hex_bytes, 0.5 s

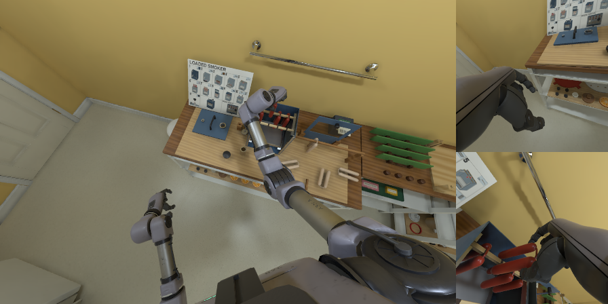R 240 615 499, 48 88 6, 37 -27 89, 33, tips 15 13 125, 23 78 126, 5 44 65, -12 42 58, -28 39 53. L -291 809 56, 25 96 11, 45 -1 -89, 36, tips 15 -11 124, 24 -81 126, 5 -43 74, -11 -40 66, -27 -38 59. Base. Camera 935, 0 93 36, 100 0 0

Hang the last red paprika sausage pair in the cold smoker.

965759B16800800800D038008008008008008008008008008008008008008008008008008008008008009FE800800800800800800800800800800800800800800800800800800
